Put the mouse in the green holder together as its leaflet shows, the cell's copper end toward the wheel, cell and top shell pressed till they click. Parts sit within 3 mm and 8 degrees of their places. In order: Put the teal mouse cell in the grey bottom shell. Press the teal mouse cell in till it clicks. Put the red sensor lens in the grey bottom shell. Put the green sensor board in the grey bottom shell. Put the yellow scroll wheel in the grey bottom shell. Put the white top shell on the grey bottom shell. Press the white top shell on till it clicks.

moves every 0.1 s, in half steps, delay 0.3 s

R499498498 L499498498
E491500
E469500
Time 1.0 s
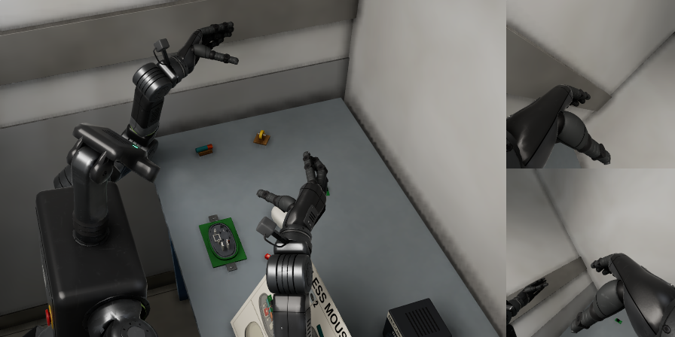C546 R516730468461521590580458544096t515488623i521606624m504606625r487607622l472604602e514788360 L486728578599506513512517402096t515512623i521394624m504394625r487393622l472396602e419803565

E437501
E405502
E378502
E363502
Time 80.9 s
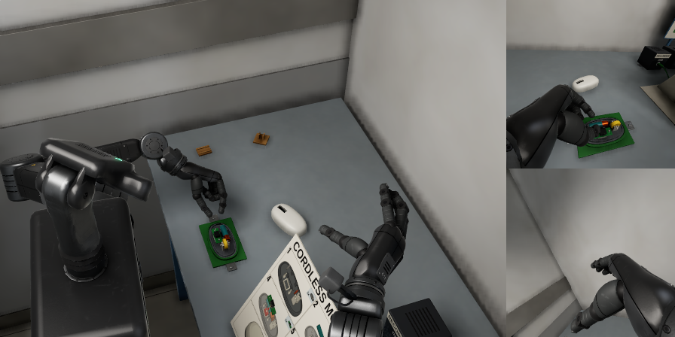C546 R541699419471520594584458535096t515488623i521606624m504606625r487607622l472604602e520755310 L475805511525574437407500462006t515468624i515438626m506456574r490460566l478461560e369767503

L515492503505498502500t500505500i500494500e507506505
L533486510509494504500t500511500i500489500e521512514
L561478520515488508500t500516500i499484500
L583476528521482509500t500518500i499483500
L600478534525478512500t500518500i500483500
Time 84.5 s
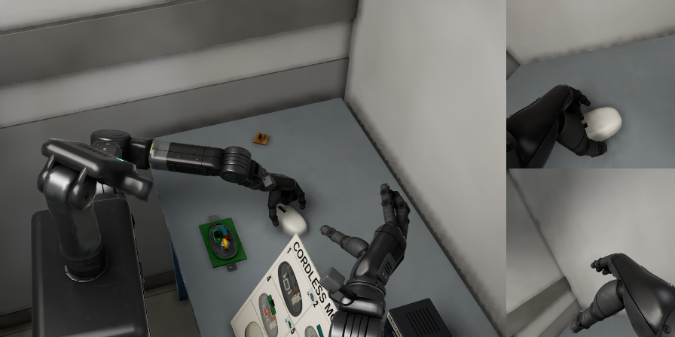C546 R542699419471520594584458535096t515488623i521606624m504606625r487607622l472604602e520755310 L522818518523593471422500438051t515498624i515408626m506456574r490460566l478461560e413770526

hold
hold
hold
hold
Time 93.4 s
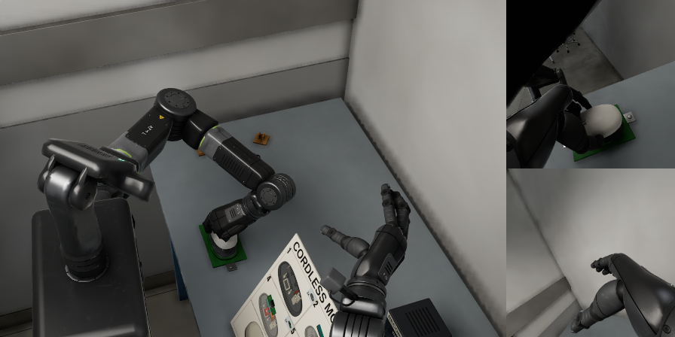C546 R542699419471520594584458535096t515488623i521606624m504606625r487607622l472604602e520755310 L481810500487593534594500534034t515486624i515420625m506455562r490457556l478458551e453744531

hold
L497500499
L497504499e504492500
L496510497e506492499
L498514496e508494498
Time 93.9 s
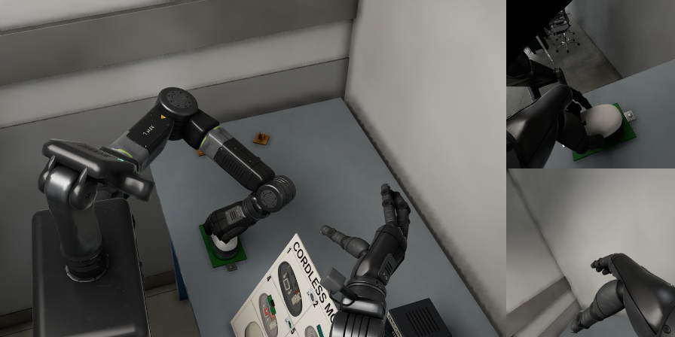C546 R542699419471520594584458535096t515488623i521606624m504606625r487607622l472604602e520755310 L481811500488593534594500534034t515486624i515420625m506455562r490457556l478458551e453744531

L499516498
L500516500
L497516499
L497512499
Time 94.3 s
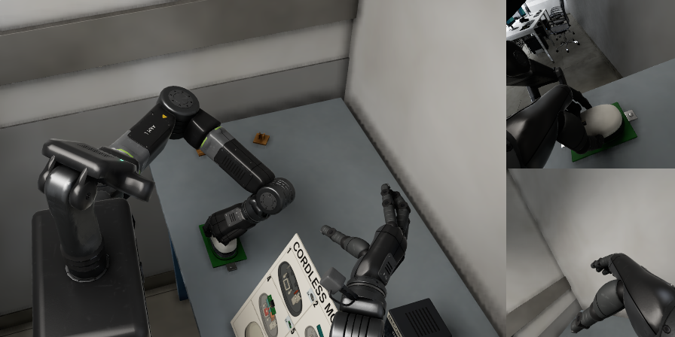C546 R542699419471520594584458535096t515488623i521606624m504606625r487607622l472604602e520755310 L480813500487593534594500534034t515486624i515420625m506455562r490457556l478458551e454743531

L499510498
L497510499
L497510499t499478496i502521497
hold
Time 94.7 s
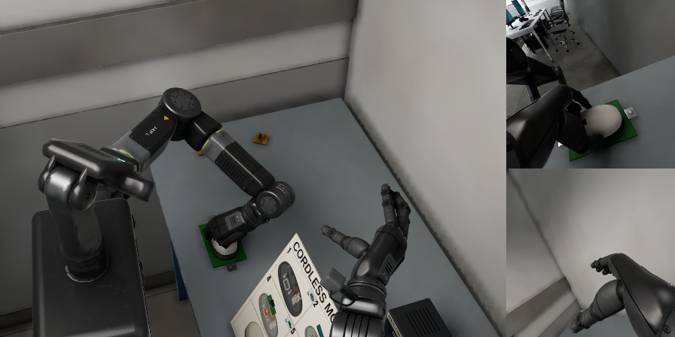C546 R542699418471520594584458535096t515488623i521606624m504606625r487607622l472604602e520755310 L480815500487593534594500534034t515487624i515420625m506455562r490457556l478458551e455744531

hold
L498506501
L498502501
L498498501
L496494500
L495494498
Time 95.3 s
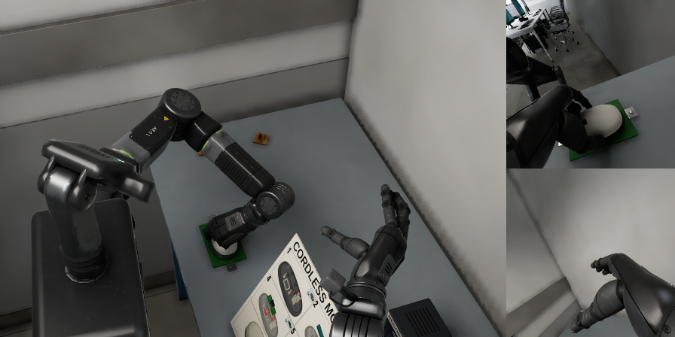C546 R542699418471520594584458535096t515488623i521606624m504606625r487607622l472604602e520755310 L480816500488593534594500534034t516487624i516420625m506455562r490457556l478458551e455744530

L496494497
hold
hold
hold
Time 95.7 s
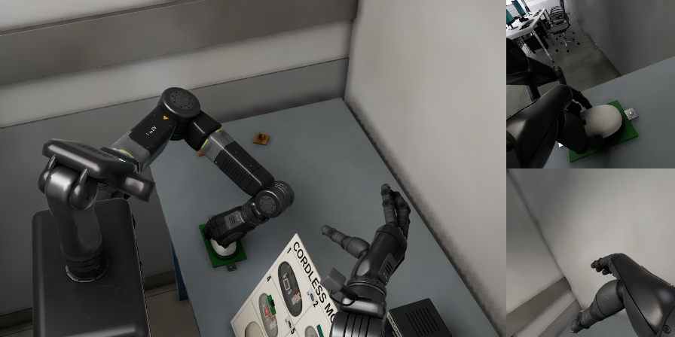C546 R542699419471520594584458535096t515488623i521606624m504606625r487607622l472604602e520755310 L480815500488593534594500534034t513486624i515420625m506455562r490457556l478458551e454744531

Lt503479497
L497498499500498500500
L497500499
L500504500
L500506500502498499500
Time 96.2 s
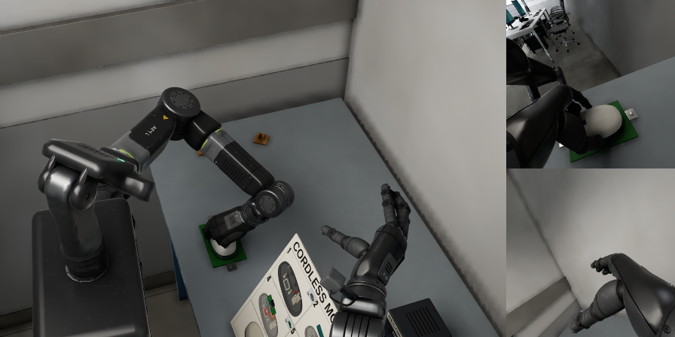C546 R542699419471520594584458535096t515488623i521606624m504606625r487607622l472604602e520755310 L480815500487593534594500534034t513486624i515420625m506455562r490457556l478458551e454744531

L499506498
L497506499
L497506499
hold
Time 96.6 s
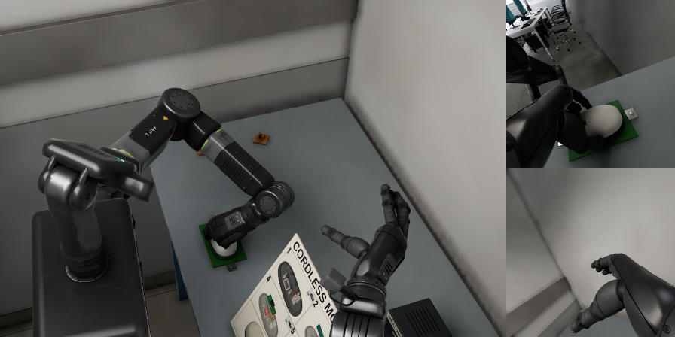C546 R542699419471520594584458535096t515488623i521606624m504606625r487607622l472604602e520755310 L480816500487593534593500536034t514486624i515420625m506455562r490457556l478458551e454744531

L499500498
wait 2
Lt503478496
Lt503473495i502525495m500500501l500500501
L499502498t504460488i504539488r500500501
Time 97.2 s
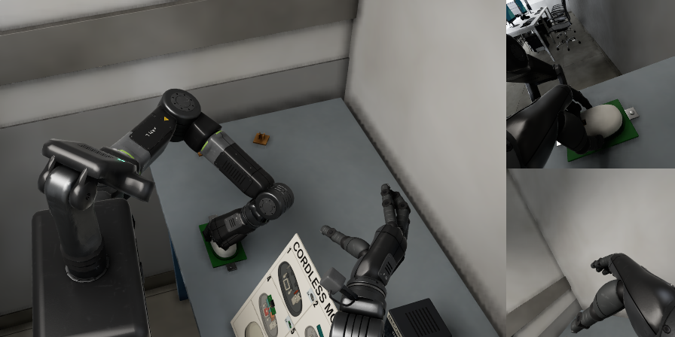C546 R542699419471520594584458535096t515488623i521606624m504606625r487607622l472604602e520755310 L480817500487593534593500536034t514487624i515420625m506455562r490457556l478458551e454744531

L499504498t505455485i505544485
L499508498t505453484i507545484
L499514498r500500499
L496518502i506546483m500500499
L496520502
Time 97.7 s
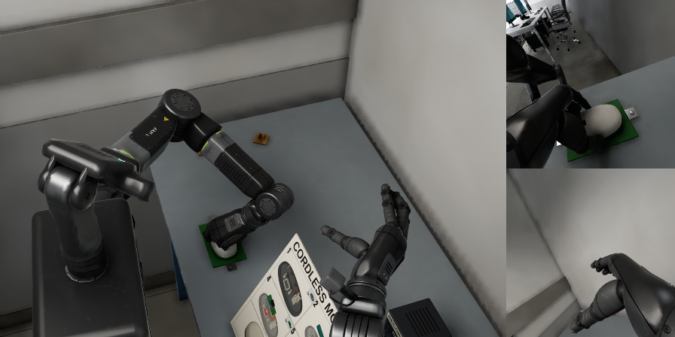C546 R542699418471520594584458535096t515488623i521606624m504606625r487607622l472604602e520755310 L480817500487593534593500535033t515486624i514421625m506455563r490457556l478458551e455745530

L496522502
L496524502
hold
hold
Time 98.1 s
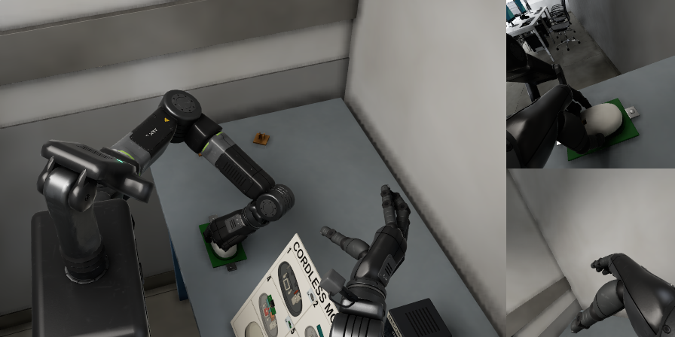C546 R542699418471520594584458535096t515488623i521606624m504606625r487607622l472604602e520755310 L480817500487593535594500535033t517485624i514420625m506455563r490457556l478458551e455745530

L496524500
hold
L496526502
L496528502
hold
L496530500
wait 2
L495528503
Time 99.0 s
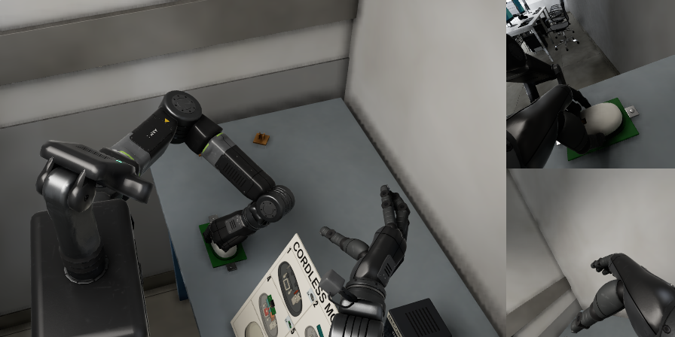C546 R541699418471520594584458535096t515488623i521606624m504606625r487607622l472604602e520755310 L480818500488593535594499534033t518485624i514419624m506455562r490457556l478458551e455745530

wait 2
L495524503t500476495i503525496
L495518503t500501500i500501500
L495510503i500499500
L496498505t500501500i499498500
L497482504t499499500i499498500
L498474501t500500499i500498500
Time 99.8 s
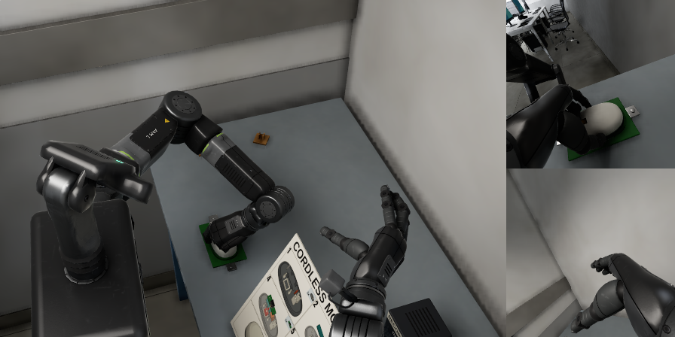C546 R542699418471520594584458535096t515488623i521606624m504606625r487607622l472604602e520755310 L480818499488593535594499535036t519488624i515418625m506455562r490457556l478458551e455746530

L499476498t499508500i500492500m500501504r500501504l501502502
L499478498t498511500i501490500m500501506l500501503
L499480498t497508500i500494500m500500506r500502507l501502505
L499480498t498502500i501500500m500500506
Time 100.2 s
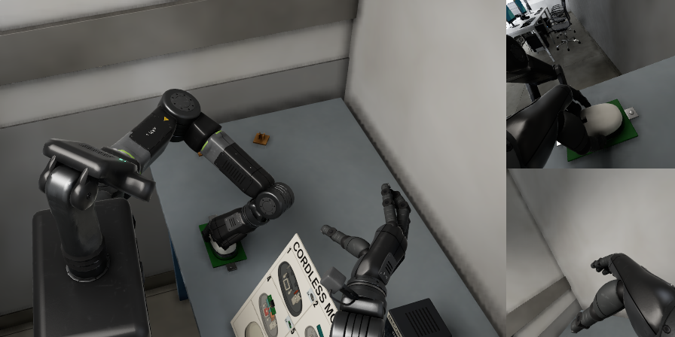C546 R542699419471520594584458535096t515488623i521606624m504606625r487607622l472604602e520755310 L480816500487593534593500536039t518489624i514415625m506455562r490457556l478458551e454744531

L500484500m500500506r500499503l500500502
L500490500i500502501r500500502l500500502
Lr500500502
L499498498m500500501
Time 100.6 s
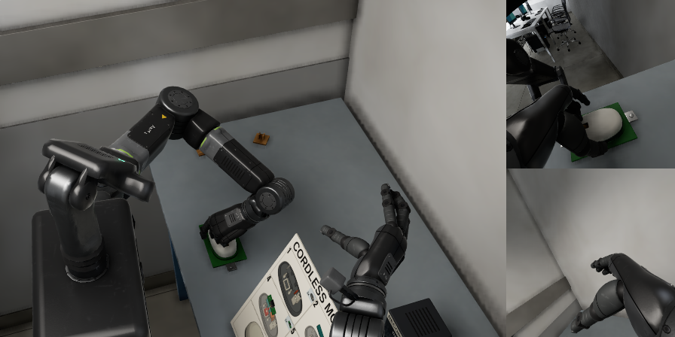C546 R542699419471520594584458535096t515488623i521606624m504606625r487607622l472604602e520755310 L480812500487593534593500536051t516498624i515408625m506456571r490459563l479461557e453743531

L499498498r500501501l501500501
Lt499500500r500501501l501500501
hold
Lt499493500i500504500l500500501
Lt500488500i500510500
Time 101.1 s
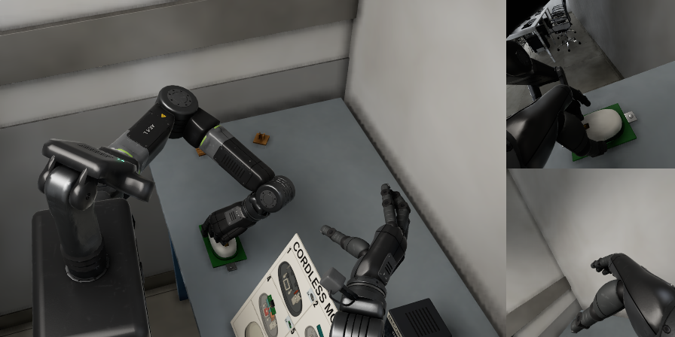C546 R542699419471520594584458535096t515488623i521606624m504606625r487607622l472604602e520755310 L480811500487593534593500536050t515497624i515409626m506456574r490460566l479461559e453743531

Lt500487500i500510500
Lt500489500i500510500
Lt500490500i500511500
Lt500491500i500512500
Lt500493500i500506500
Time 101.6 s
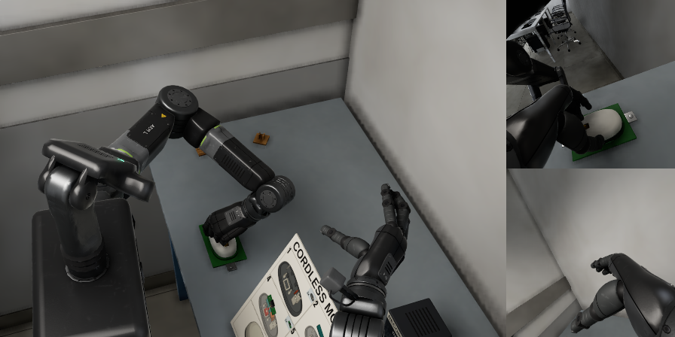C546 R542699419471520594584458535096t515488623i521606624m504606625r487607622l472604602e520755310 L480811500487593534593500536033t515485624i515419626m506456574r490460566l479461560e453743531

Lt500498500i500505499
hold
Lt501495499i501510498m500500499r500500499l500500499
Lt500499500i500501500m500500501r499500500l501500500
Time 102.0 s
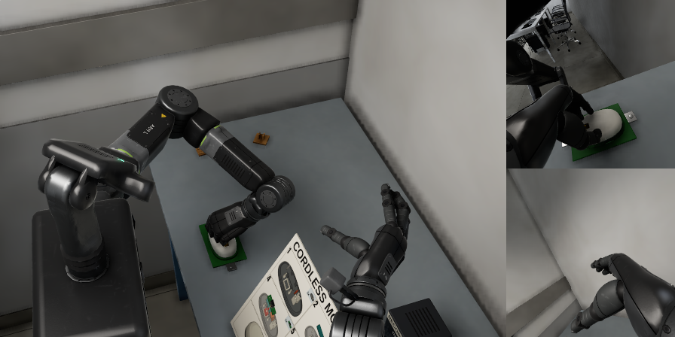C546 R542699419471520594584458535096t515488623i521606624m504606625r487607622l472604602e520755310 L480811500487593534593500536017t515475624i515431626m506457574r490460566l479461560e453743531

Lt501493499i501505499m500500499r500500499l500500499
Lt500501501i499496501m500500501r500500501l500500501
hold
hold
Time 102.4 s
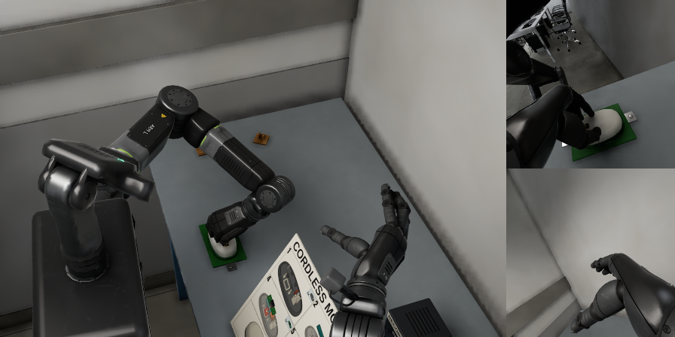C546 R542699419471520594584458535096t515488623i521606624m504606625r487607622l472604602e520755310 L480811500487593534593500536012t515473624i516436625m506457574r490460566l479461559e453743531

Lt500501500i500499500
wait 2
L499500498
L499502498
L499506498
L497508499
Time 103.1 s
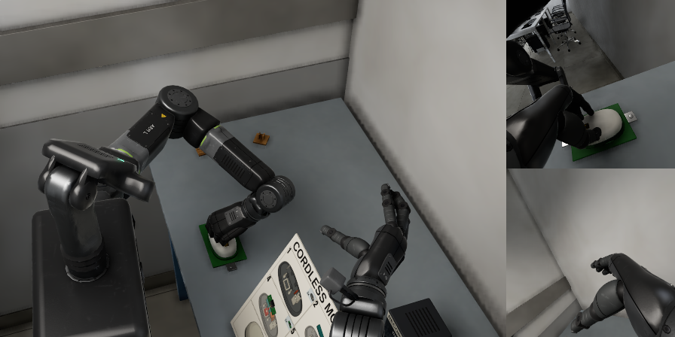C546 R542699419471520594584458535096t515488623i521606624m504606625r487607622l472604602e520755310 L480811500487593534593500536014t515474624i515433625m506457575r490460566l479461560e453743531

L497510499
L500512500
L500516500e505500497
L500520500
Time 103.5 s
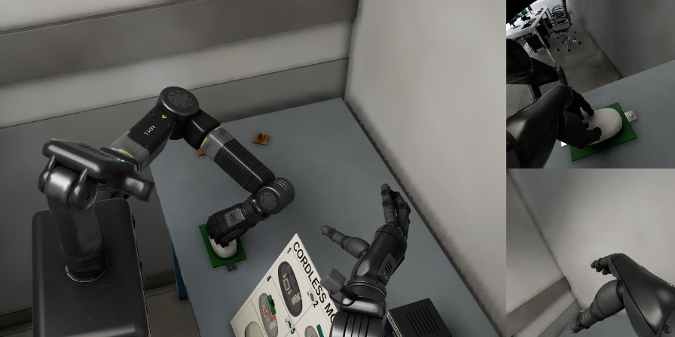C546 R542699419471520594584458535096t515488623i521606624m504606625r487607622l472604602e520755310 L480813500487593534593500536014t515474624i515433625m506457575r490460566l479461560e454743531

L498524501i499499501
L499526503t499497499
L501528502t499490498i499504499m500500498r500500498l500500499
L502530504m500500497r500500497l500500497
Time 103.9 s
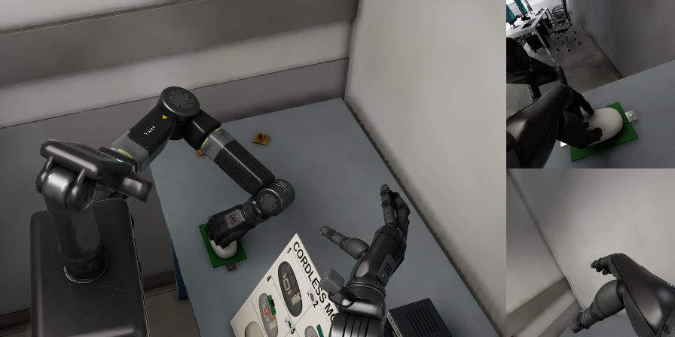C546 R541699418471520594584458535096t515488623i521606624m504606625r487607622l472604602e520755310 L480813500486593535593500536016t516476625i517434625m506457575r490460566l479461560e455743531

Lt499490498m500500497r500500497
Lm500500497r500499498l501500497
hold
hold
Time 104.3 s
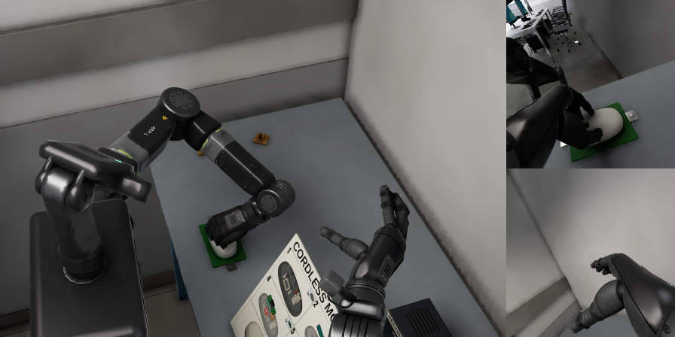C546 R541699418471520594584458535096t515488623i521606624m504606625r487607622l472604602e520755310 L480813500486593535594500535016t517475624i517433624m506457572r490460563l478461557e455743530

L499524503t499494499i499502501l500500501
L499518503t498505501i498491502m500500502r500500501
L499508503t498518501i498479502m500500504r500500502l500500502
L500496504t498522500i498475501l500500502
L499480503i499480499r500500502
L499462498i500493499l500500502
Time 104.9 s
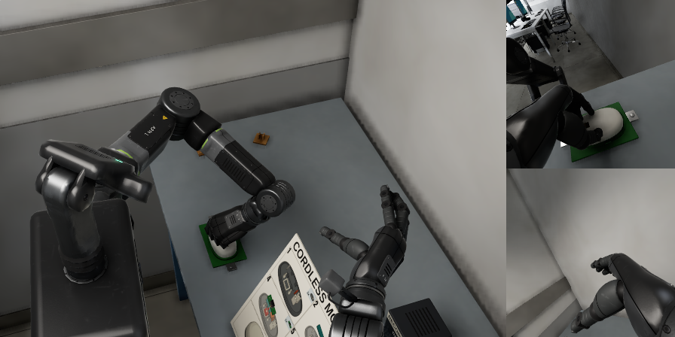C546 R541699418471520594584458535096t515488623i521606624m504606625r487607622l472604602e520755310 L480813500486593535593500535018t516477625i517433624m506457571r490459563l479461557e455743531

L500456496e500472504
L504450491500500500500e508462502
L515442481e524456494
L526434468e538448486
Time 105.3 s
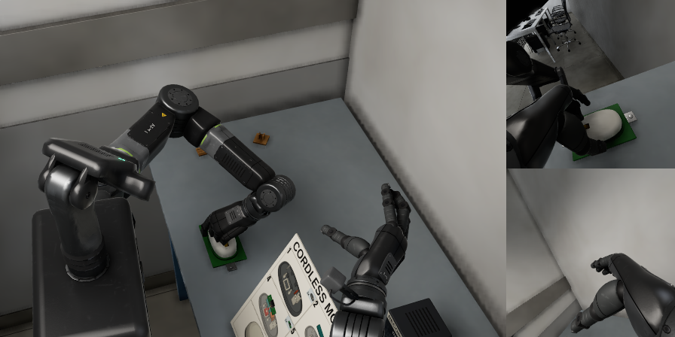C546 R542699419471520594584458535096t515488623i521606624m504606625r487607622l472604602e520755310 L480808500487593534593500536050t515497625i515408625m506457574r490459566l478461560e454740531

L535432456e553436476
L540430449e560432468
L542430448e556432465
L538436452e548444467
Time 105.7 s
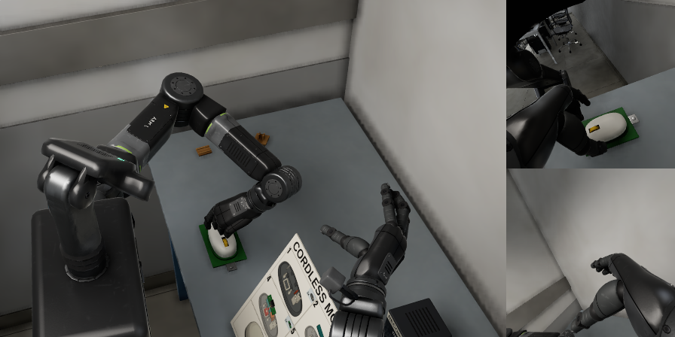C546 R542699419471520594584458535096t515488623i521606624m504606625r487607622l472604602e520755310 L485796494487593534594500535051t515498625i515408625m506457574r490459566l478461560e461729529

L530450463
L519464476
L507482487
hold
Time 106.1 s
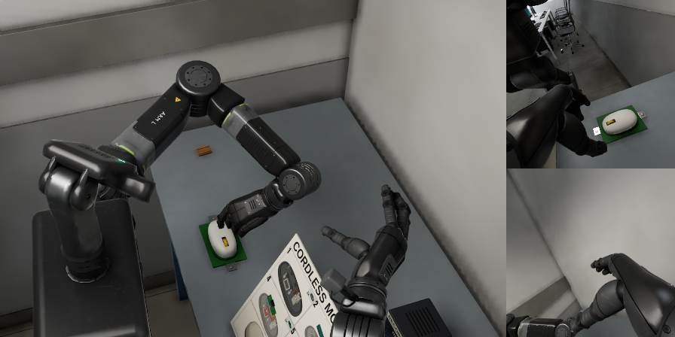C546 R542699418471520594584458535096t515488623i521606624m504606625r487607622l472604602e520755310 L493784486487593534593500535051t515498625i515408625m506457574r490459566l478461560e469720524

hold
hold
hold
hold
L498500501
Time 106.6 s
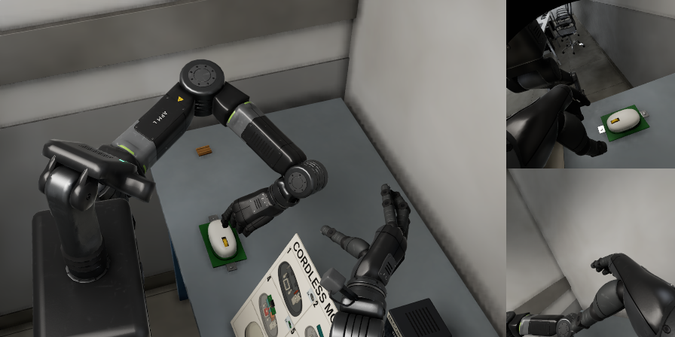C546 R542699418471520594584458535096t515488623i521606624m504606625r487607622l472604602e520755310 L494781483487593534593500536051t515498625i515408625m506457574r490459566l478461560e471717522

hold
hold
L497500499
hold
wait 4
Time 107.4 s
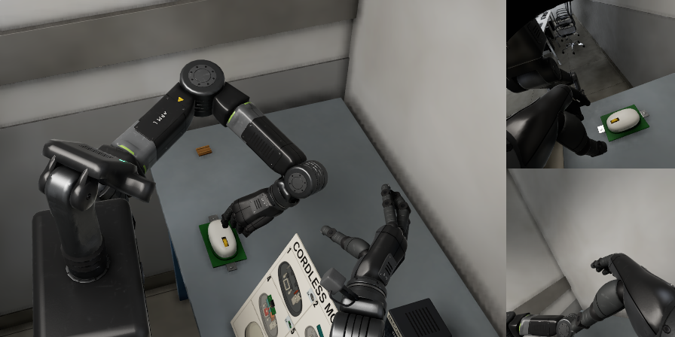C546 R542699418471520594584458535096t515488623i521606624m504606625r487607622l472604602e520755310 L494781484487593534593500536051t515498625i515408625m506457574r490459566l478461560e471718522

hold
hold
hold
hold
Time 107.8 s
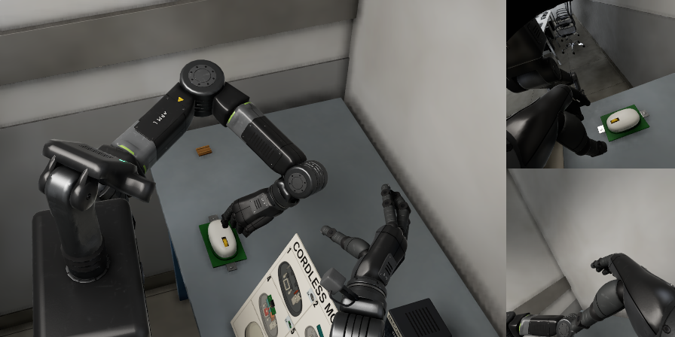C546 R542699418471520594584458535096t515488623i521606624m504606625r487607622l472604602e520755310 L494781484487593534593500536051t515498625i515408625m506457574r490459566l478461560e471718522

hold
hold
hold
hold
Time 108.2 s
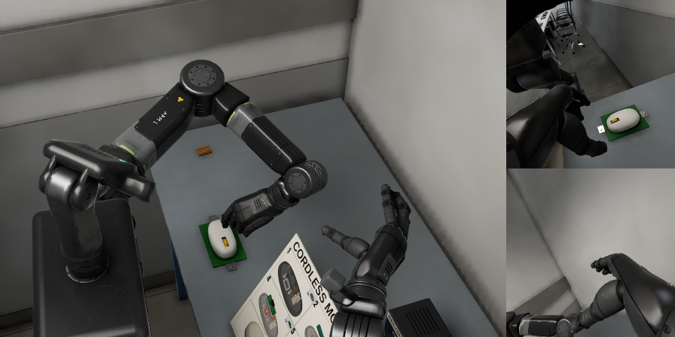C546 R542699418471520594584458535096t515488623i521606624m504606625r487607622l472604602e520755310 L494781484487593534593500536051t515498625i515408625m506457574r490459566l478461560e471718522

done
